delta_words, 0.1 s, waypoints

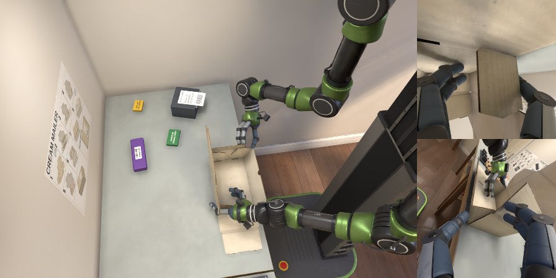R 140 1105 688, -21 28 -94, -59 -80 -11, 61, tips 0 -39 145, 12 39 146, -12 38 146. L 41 1150 477, -53 57 63, -81 -13 -57, 79, tips 0 51 146, 12 -47 145, -12 -43 147. Base. Camera 1180, -1 84 54, 100 1 0

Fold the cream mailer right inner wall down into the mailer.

R left 8 down 5 near 15 tipnear 9 cw 2 tipleft 5 open 1t500500500i500499501m500501501 L right 2 down 11 near 3 tipnear 2 tipleft 1 close 4t500497500i500502502m500501500 B500500500
